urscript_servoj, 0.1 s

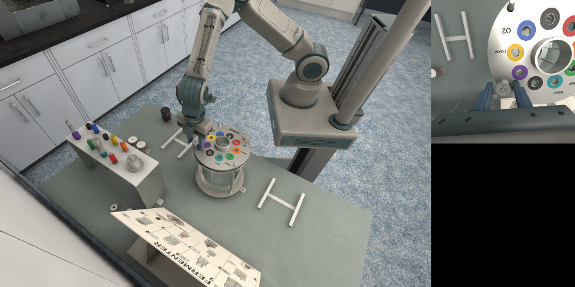R joints 9 53 63 105 -56 60 -163, 476 284 235, 0 0 -100, -87 50 0, 37. Torso joints 591. Base. Camera 402 785 840, 0 -64 -77, -100 -4 3
servoj([0.1538, 0.9277, 1.1040, 1.8272, -0.9759, 1.0469, -2.8364])
rq_move(169)
set_torso([0.591])
set_base([0.000, 0.000, 0.0000])

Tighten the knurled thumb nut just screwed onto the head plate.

servoj([0.1467, 0.9176, 1.0904, 1.8286, -0.9634, 1.0362, -2.7398])
set_base([0.000, 0.000, 0.0002])
